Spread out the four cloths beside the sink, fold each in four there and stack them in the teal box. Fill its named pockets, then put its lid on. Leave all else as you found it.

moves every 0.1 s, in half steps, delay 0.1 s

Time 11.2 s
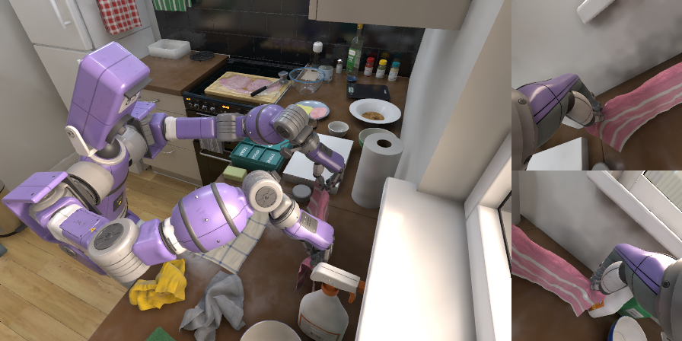C541 R529646345505600499596494471000t515541624i521549625m505547625r488547622e433616330 L546646397505600498404505529000t515464625i521452625m504453624r488453622e475631456

hold
hold
hold
hold
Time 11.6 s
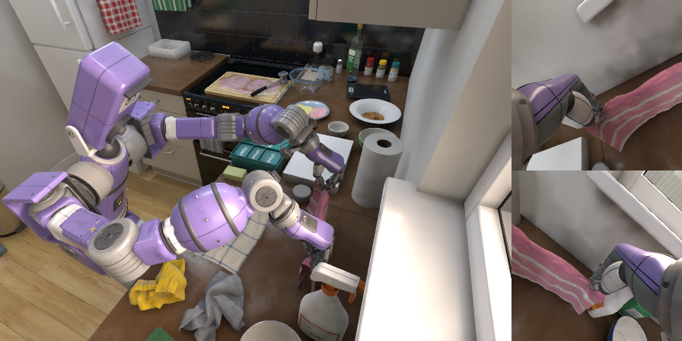C541 R529646345505600499596494471000t515541624i521549625m505547625r488547622e433616330 L546646397505600498404505529000t515464625i521452625m504453624r488453622e475631456

hold
Rt506538478
hold
hold
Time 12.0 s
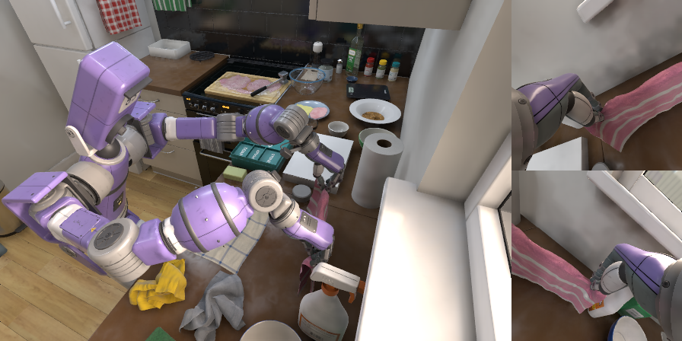C541 R529646345505600499596494471000t515541624i521549625m505547625r488547622e433616330 L546646397505600498404505529000t515464625i521452625m504453624r488453622e475631456

hold
hold
hold
hold
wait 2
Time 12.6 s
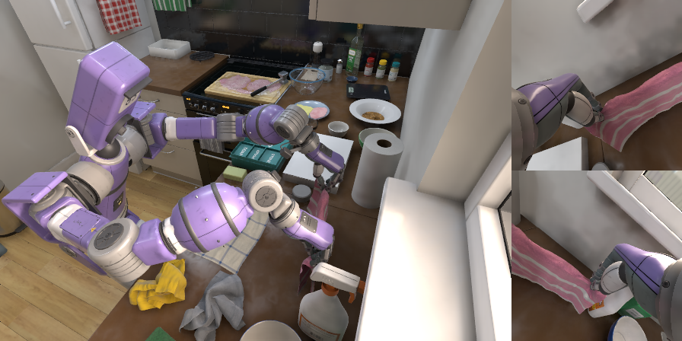C541 R529646345505600499596494471000t515541624i521549625m505547625r488547622e433616330 L546646397505600498404505529000t515464625i521452625m504453624r488453622e475631456

hold
hold
hold
hold
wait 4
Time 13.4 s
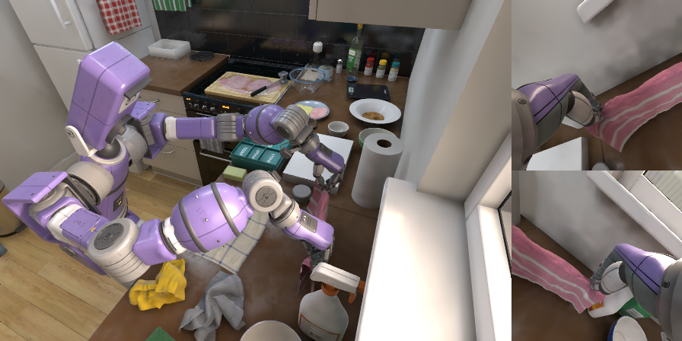C541 R529646345505600499596494471000t515541624i521549625m505547625r488547622e433616330 L546646397505600498404505529000t515464625i521452625m504453624r488453622e475631456

hold
hold
hold
hold
